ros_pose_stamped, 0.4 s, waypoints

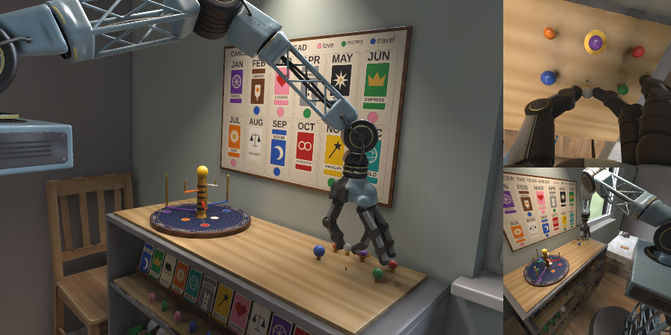R 706 -454 964, 0 0 -100, -1 -100 0, 17, tips 0 -21 176, 30 99 175, 0 19 178, -30 101 174. Camera -181 -782 1301, 80 58 -16, 59 -80 5
pose: {position: {x: 0.7063, y: -0.4539, z: 0.9639}, orientation: {x: -1.000, y: 0.006, z: 0.001, w: 0.000}}
gripper: {position: 0.0165}
thumb: {thumb_x: 0.0000, thumb_y: -0.0208, thumb_z: 0.1756}
index: {index_x: 0.0303, index_y: 0.0987, index_z: 0.1747}
middle: {middle_x: 0.0000, middle_y: 0.0190, middle_z: 0.1780}
ring: {ring_x: -0.0303, ring_y: 0.1006, ring_z: 0.1742}

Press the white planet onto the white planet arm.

pose: {position: {x: 0.7094, y: -0.4271, z: 0.9717}, orientation: {x: -1.000, y: -0.028, z: 0.001, w: 0.001}}
gripper: {position: 0.0019}
thumb: {thumb_x: 0.0000, thumb_y: -0.0105, thumb_z: 0.1720}
index: {index_x: 0.0303, index_y: 0.0943, index_z: 0.1758}
middle: {middle_x: 0.0000, middle_y: 0.0049, middle_z: 0.1729}
ring: {ring_x: -0.0303, ring_y: 0.0984, ring_z: 0.1745}
